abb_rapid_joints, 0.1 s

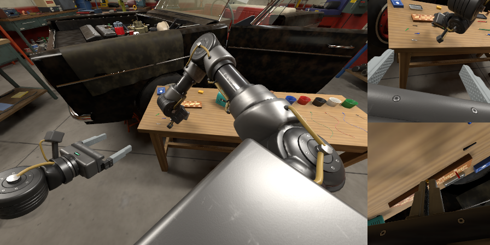R joints 104 26 -141 113 -76 -47 65, 576 -397 44, 60 -49 -63, 77 57 29, 4. L joints 60 28 -50 137 -63 -31 -74, 443 -16 209, 37 -83 -41, -91 -42 4, 110. Torso joints 587. Camera 112 -49 563, 53 -43 -73, -64 -77 0
T_ROB_R: MoveAbsJ [103.7,26.2,-141.4,112.7,-75.6,-46.8,64.9], vmax, fine, tool0;
T_ROB_R: g_MoveTo 3.6;
T_ROB_L: MoveAbsJ [60.4,28.0,-50.5,137.0,-63.0,-31.2,-73.5], vmax, fine, tool0;
T_ROB_L: g_MoveTo 110.0;
Set_torso [587.3];

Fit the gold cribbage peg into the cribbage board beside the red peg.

T_ROB_R: MoveAbsJ [103.0,43.3,-127.1,110.3,-65.4,-44.1,61.6], vmax, fine, tool0;
T_ROB_R: g_MoveTo 0.1;
T_ROB_L: MoveAbsJ [60.7,27.9,-50.5,137.0,-63.1,-31.2,-73.2], vmax, fine, tool0;
Set_torso [586.1];
